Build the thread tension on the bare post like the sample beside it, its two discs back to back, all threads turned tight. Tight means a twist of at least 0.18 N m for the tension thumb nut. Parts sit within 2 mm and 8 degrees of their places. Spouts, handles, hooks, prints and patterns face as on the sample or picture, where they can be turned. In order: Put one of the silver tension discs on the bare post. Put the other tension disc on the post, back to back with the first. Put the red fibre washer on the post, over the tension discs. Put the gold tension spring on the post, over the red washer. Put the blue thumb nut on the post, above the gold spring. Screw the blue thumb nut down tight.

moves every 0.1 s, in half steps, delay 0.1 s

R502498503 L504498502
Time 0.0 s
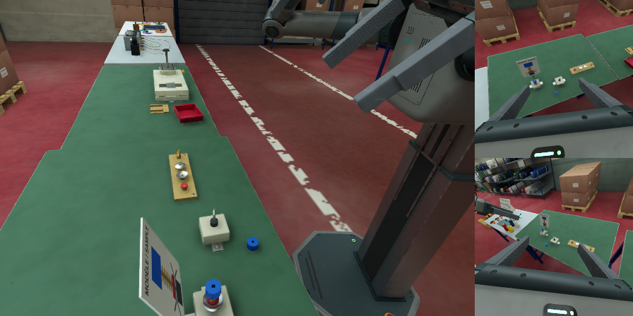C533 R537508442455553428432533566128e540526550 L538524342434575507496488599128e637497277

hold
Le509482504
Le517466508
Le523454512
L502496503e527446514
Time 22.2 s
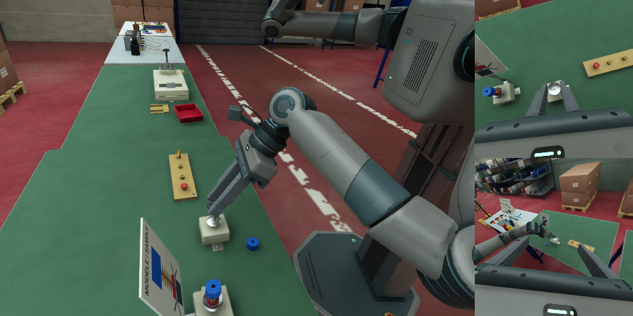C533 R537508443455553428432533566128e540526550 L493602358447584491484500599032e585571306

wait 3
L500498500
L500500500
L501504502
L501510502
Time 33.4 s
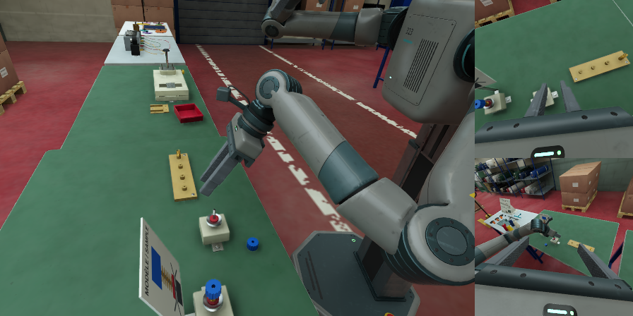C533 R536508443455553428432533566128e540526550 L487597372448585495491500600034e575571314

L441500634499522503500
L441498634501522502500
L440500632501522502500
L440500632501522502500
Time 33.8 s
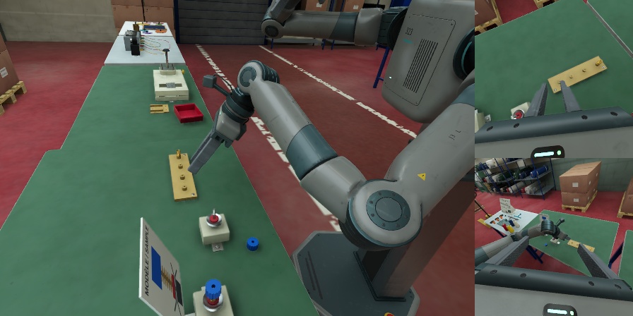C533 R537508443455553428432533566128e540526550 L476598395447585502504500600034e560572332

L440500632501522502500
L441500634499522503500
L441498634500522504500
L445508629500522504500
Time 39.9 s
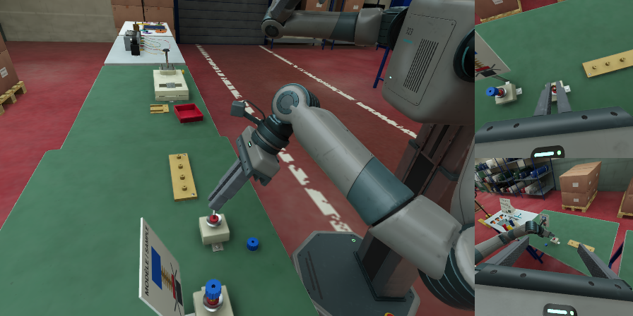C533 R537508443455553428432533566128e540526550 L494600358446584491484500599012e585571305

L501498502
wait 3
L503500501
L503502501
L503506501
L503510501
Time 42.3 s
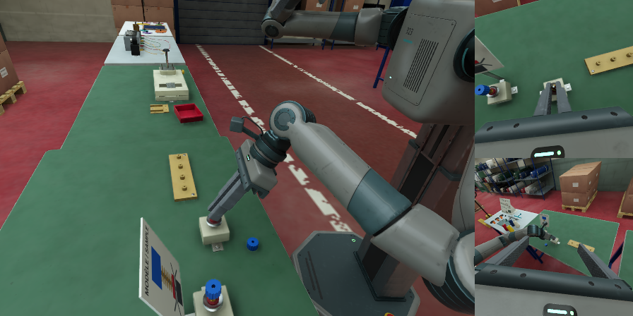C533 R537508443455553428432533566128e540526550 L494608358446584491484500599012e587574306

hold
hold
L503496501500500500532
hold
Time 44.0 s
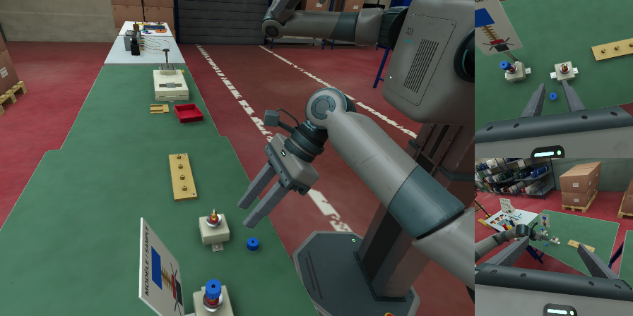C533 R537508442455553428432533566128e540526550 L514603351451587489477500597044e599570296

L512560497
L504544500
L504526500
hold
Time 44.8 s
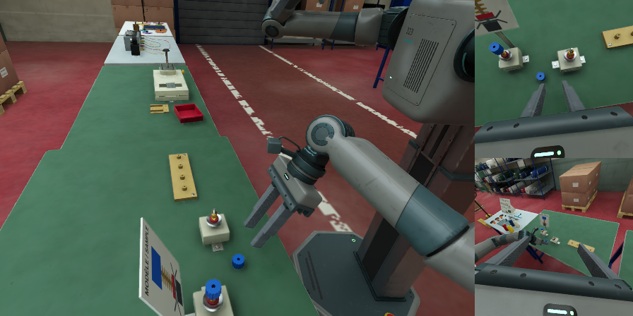C533 R537508442455553428432533566128e540526550 L516614350454588488475500597044e602573296

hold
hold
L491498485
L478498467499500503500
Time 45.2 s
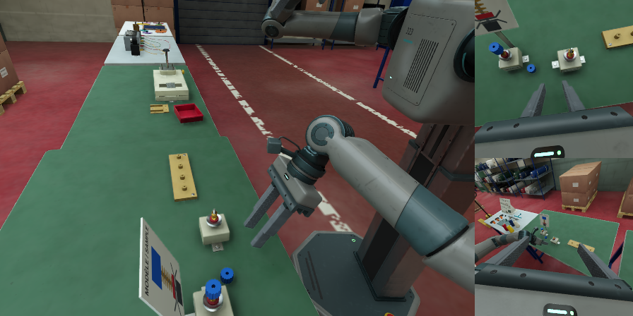C533 R537508442455553428432533566128e540526550 L516614350454588488475500597044e602573296

L467496450
L463498443
L466496448499500503500
L472496458
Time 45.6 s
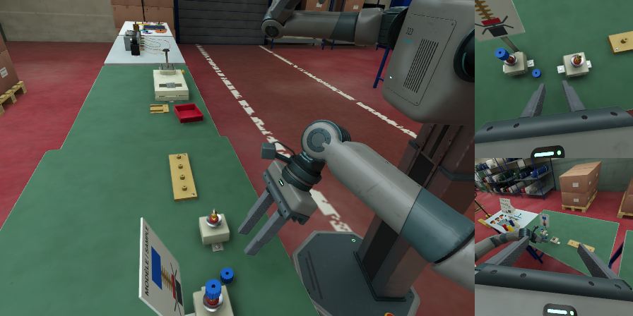C533 R537508442455553428432533566128e540526550 L512614344454588487475500597044e603570295

L483496473
hold
hold
hold
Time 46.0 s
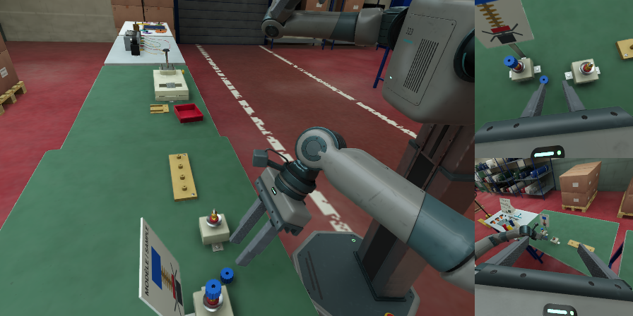C533 R537508442455553428432533566128e540526550 L508614338453587487474500597044e604568293

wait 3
L494500490500504500500
L483502475500506500500
L472504458500510500500
L468508451500510500500
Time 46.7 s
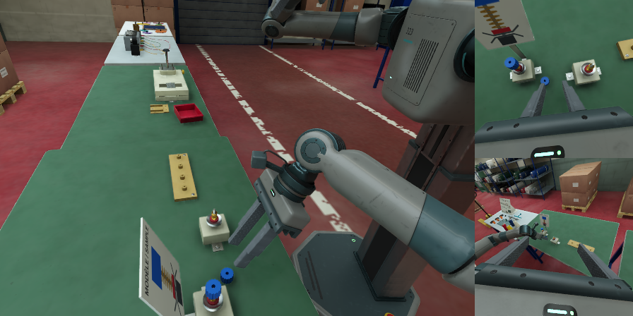C533 R537508443455553428432533566128e540526550 L507614337453587488476500597044e605568293

L475518459
L484528474
L493532488
L498528497
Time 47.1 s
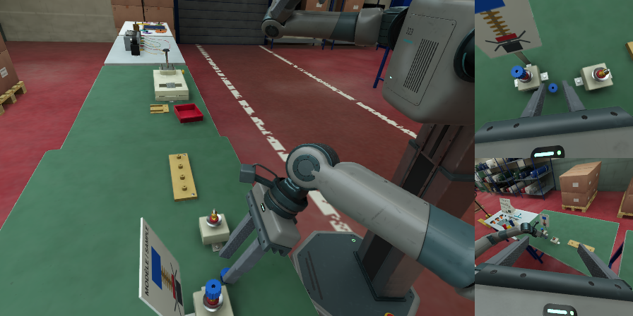C533 R537508442455553428432533566128e540526550 L503616330452587490480500598044e606566291

L502520499
hold
hold
L503502498500500500500
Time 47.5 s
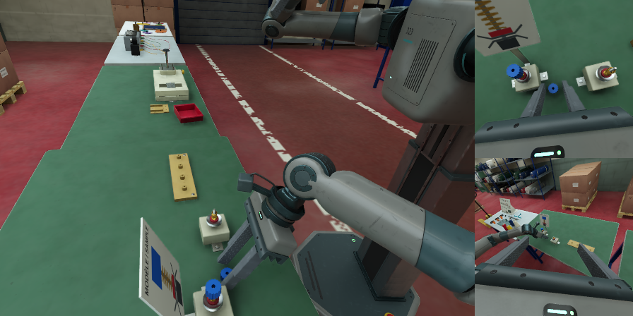C533 R537508443455553428432533566128e540526550 L502620330452587490480500598044e607568292

hold
hold
L503500498500500500477
hold
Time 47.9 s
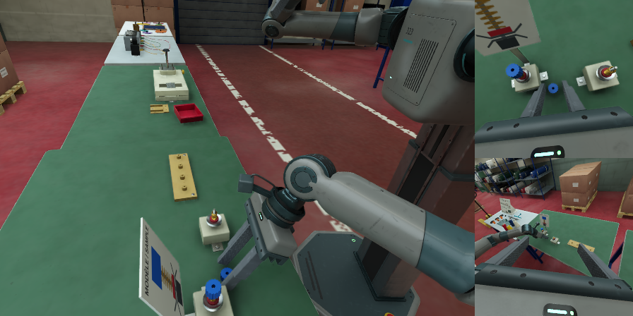C533 R537508443455553428432533566128e540526550 L502620330452587490481500598044e607567292

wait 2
L501498502
L501498502500500500494
L501496502
L501488502
L500474504
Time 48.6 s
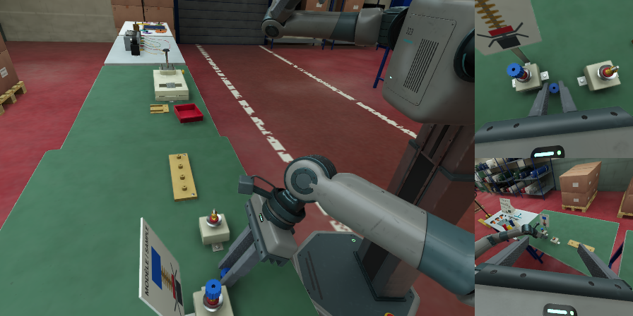C533 R537508442455553428432533566128e540526550 L503621330452587490481500598025e607567291

L501448509
L501422513
L498394524500502500500e464468498
L495380538e448468506
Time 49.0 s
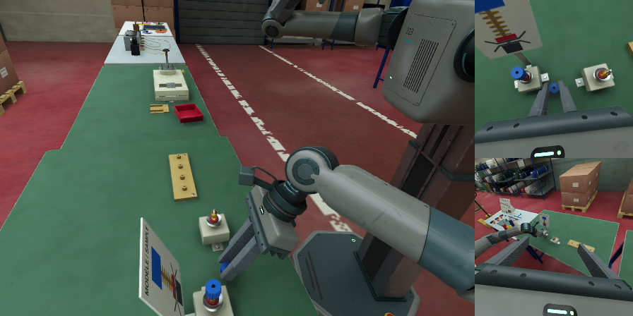C533 R537508442455553428432533566128e540526550 L502613331452587491481500598025e605564291

L484390566500504500500
L473412594
L467446611
L463470613498502501500
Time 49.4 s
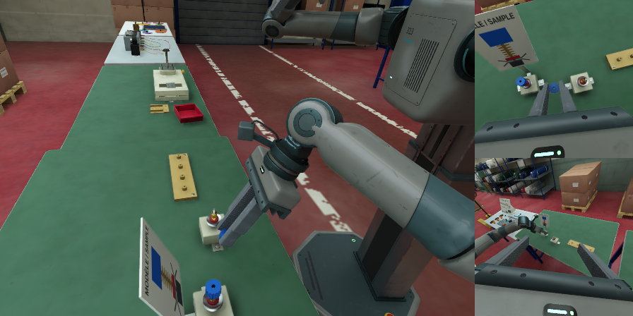C533 R537508442455553428432533566128e540526550 L500598338452587492482500598025e597562293

L467496600500502500500
L473510582
L484522554500502500500
L493526530
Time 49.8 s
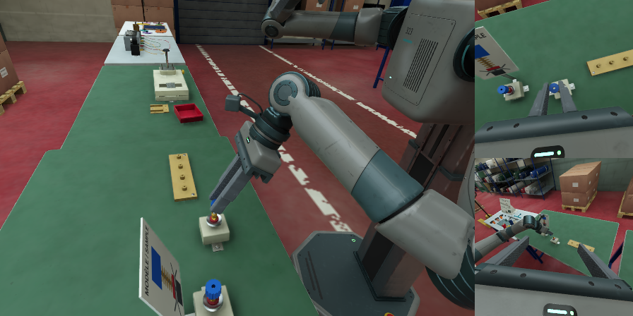C533 R536508443455553428432533566128e540526550 L494596356452587492483500599025e582568305

L498522513
hold
hold
hold
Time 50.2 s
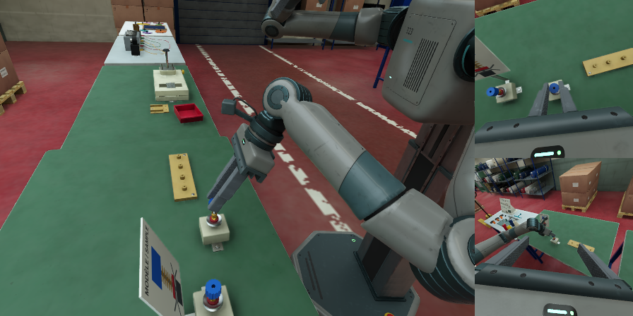C533 R537508443455553428432533566128e540526550 L493600358452587492484500599025e582569306

hold
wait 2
L504500502
L504502502
L504506502
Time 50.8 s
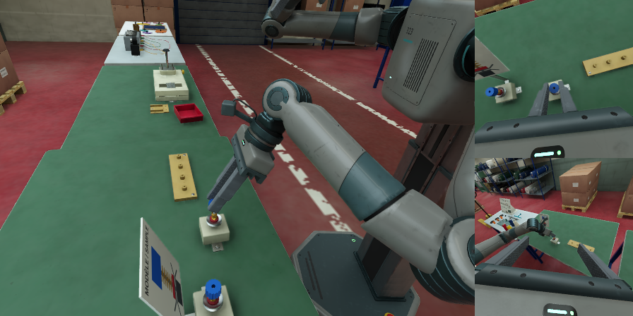C533 R537508443455553428432533566128e540526550 L493600358452587492484500599025e582570306

L501510502
L501512502
L501510502
hold
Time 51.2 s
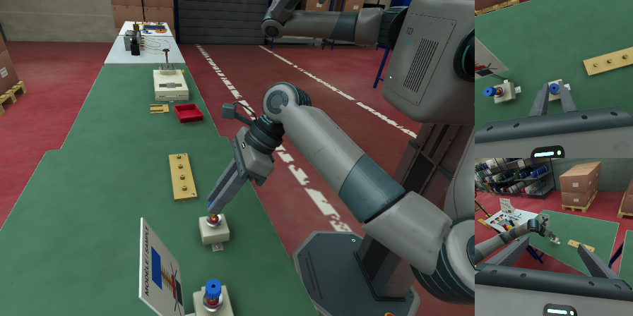C533 R537508443455553428432533566128e540526550 L493602358452587492484500599025e582570307

hold
hold
L501498502
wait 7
L501498502500500500511
hold
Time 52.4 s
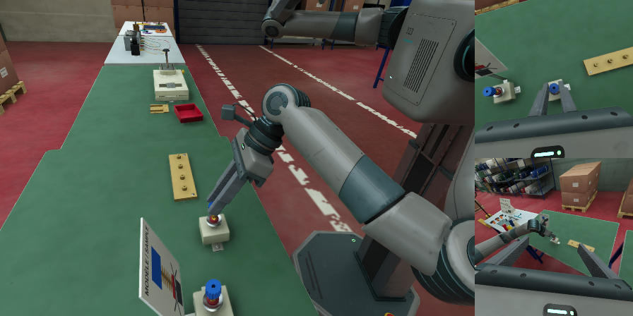C533 R537508442455553428432533566128e540526550 L493602358452587492484500599025e583570307

hold
hold
L504498500501498497500
L504502500503492489500
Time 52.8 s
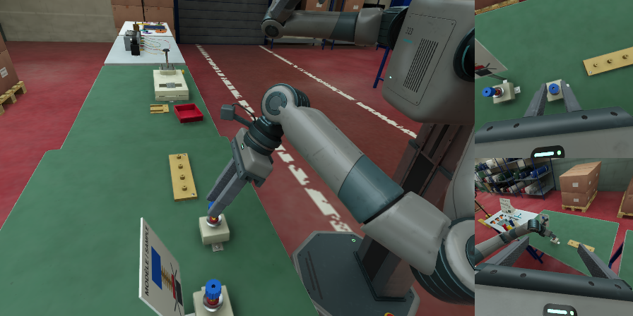C533 R537508443455553428432533566128e540526550 L493602358452587492484500599036e582570307

L505504501506486480500
L505504501510482470500
L505504501511480465500e451478527
L505502501511478465500e447462520
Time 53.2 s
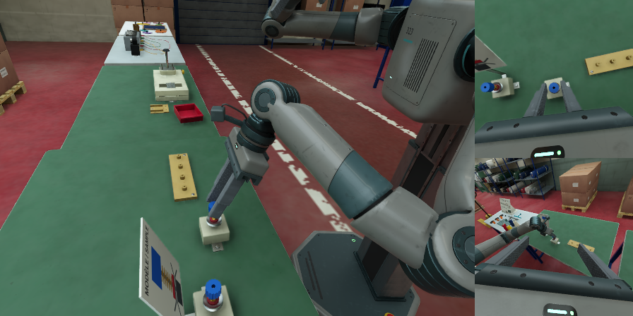C533 R537508443455553428432533566128e540526550 L494603358462592492477499597036e579570309

L508500502510478463500e448452515
L508498502511478465500e450450514
L507498503513478464500e451448516
L507498503513478464500e454450516
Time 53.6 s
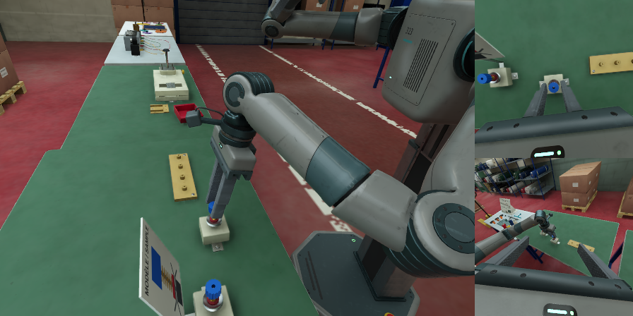C533 R537508443455553428432533566128e540526550 L494604358484599495464498593036e570562312

L507498503513472467500e457448514
L505496501510450478500e468440501
L503496501506422487500e479438492
L503496501502396496500
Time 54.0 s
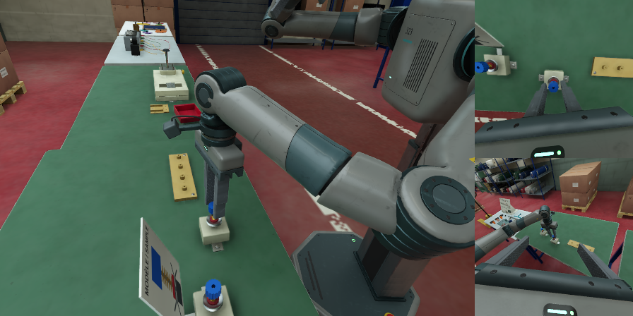C533 R536508443455553428432533566128e540526550 L495604359499600500448500586036e565556313

L504496500500378500500
L503498501500370500500e497496502
L503498501500366500500e496490500
L501498502500364500500
